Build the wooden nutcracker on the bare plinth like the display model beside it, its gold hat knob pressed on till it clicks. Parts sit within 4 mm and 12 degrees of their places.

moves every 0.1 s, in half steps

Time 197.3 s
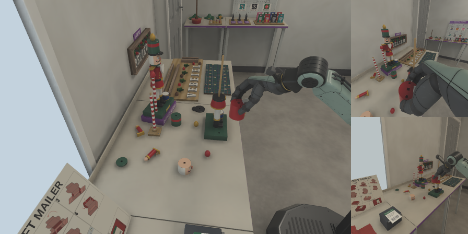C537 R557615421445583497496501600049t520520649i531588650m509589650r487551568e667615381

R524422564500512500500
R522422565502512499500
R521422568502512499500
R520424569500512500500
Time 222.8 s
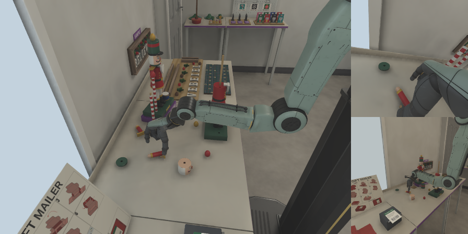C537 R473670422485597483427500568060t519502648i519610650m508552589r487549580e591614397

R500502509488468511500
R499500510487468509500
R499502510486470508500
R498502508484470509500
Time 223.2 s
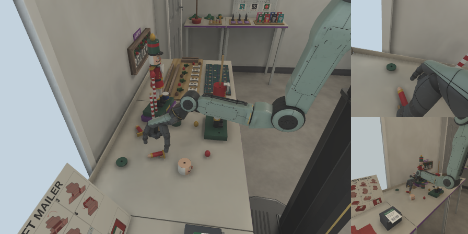C537 R473670423484594469412501548061t519502649i519611650m508552589r487549580e592614399

R498504508484468509500
R498506508486468508500
R495506507485470506500
R495506507484468504500
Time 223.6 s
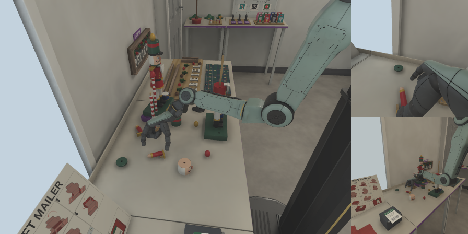C537 R473671425488589455403500526061t519502649i519611650m508552589r487549580e586613404

R495508507486468503500
R496510505485468501500
R495510503487468501500
R495510503487468501500
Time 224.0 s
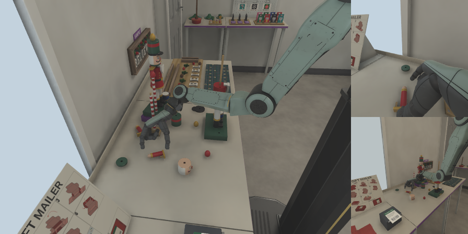C537 R472673425499583444400500501061t519502649i519611650m508552589r487549580e574609413

R495508503488472500500
R496506502490476499500
R498504501492482498500
R498500501496488497500
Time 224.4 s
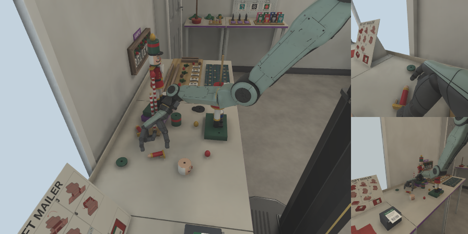C537 R472675425509579439401500485061t519502649i519611650m508552589r487549580e563603422

hold
hold
R502500499500500500500
hold
hold
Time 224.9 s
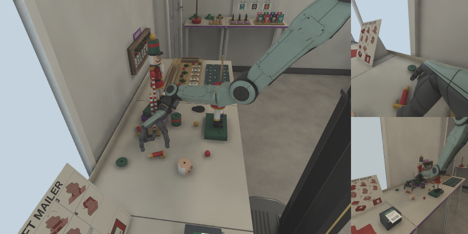C537 R472674425511579439401500483061t519502649i519611650m508552589r487549580e561602424

R501510497500504500500
R502518495501506502500
R504522486
R504524482500502500500
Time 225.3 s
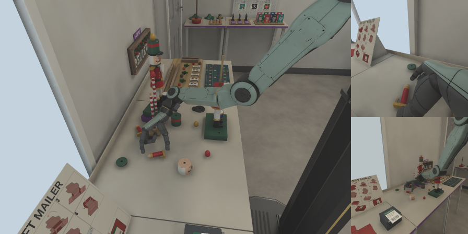C537 R472678424508579439401499486061t519502649i519611650m508552589r487549580e563603422

R502522483
R500516488
R501510493
hold
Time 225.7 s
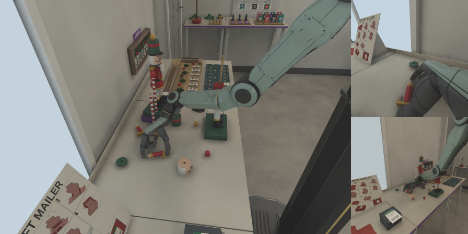C537 R472681421508579439401500486061t520501649i519611650m508552589r487549580e562603421

hold
hold
Rt499503500i500495500
Rt499505500i500494500
Ri500494500
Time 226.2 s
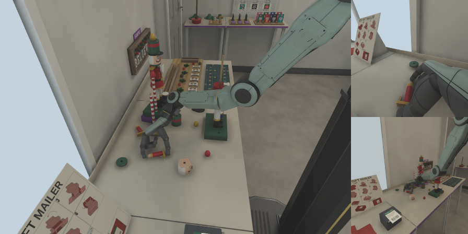C537 R472681421509579439401500486058t520503649i519607650m508552589r487549580e562603421

Rt499505500i500494500
Rt499505500i500494500
Rt499505500i500494500
Rt499505500i500494500
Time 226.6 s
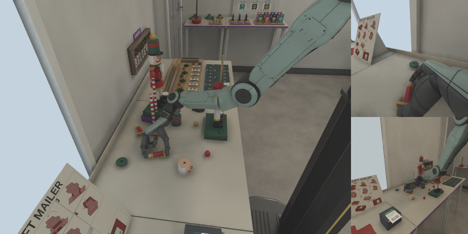C537 R472681421508579439401500486051t521506649i520600650m508552589r487549580e562603421

Rt499501500i500498500
Rt499505500i500495500m500500499r500500499
Rt499509500i500491500m500500496r500500496
Rt499511500i501489500
Rm500500496r500500496
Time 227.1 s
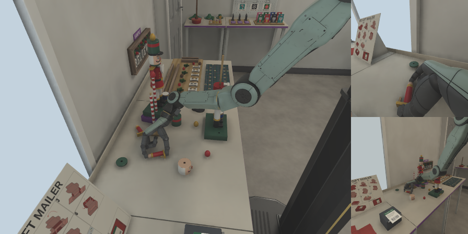C537 R472681421508579439401500486049t520507649i520599650m508552586r487549576e562603421

R500496500t500512500i501489500m500500496r500500497
R500486500m500500496r500500497
R500476500i501489499m500500496r500501497
R502474499
